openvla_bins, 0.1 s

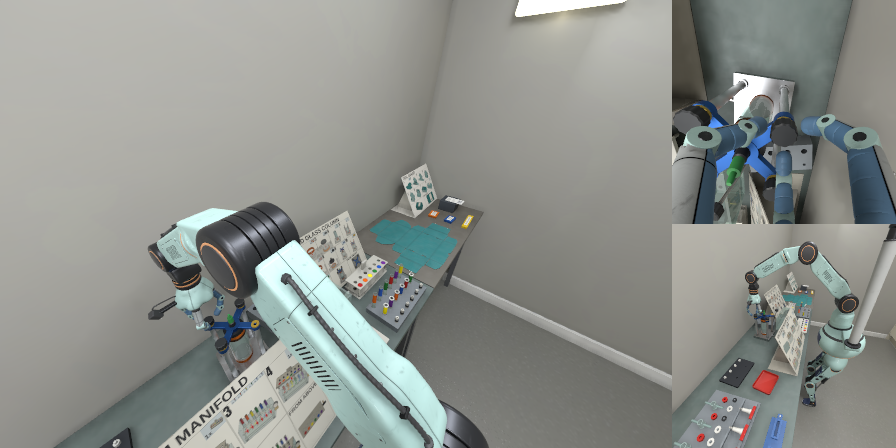R -379 277 659, 0 85 53, -40 -49 78, 39, tips 0 -27 146, 24 14 146, -24 14 147. Base. Camera 804, 0 -85 -53

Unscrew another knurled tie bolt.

128 131 130 128 135 134 70 128 128 128 128 128 128 128 128 128 128 128 128
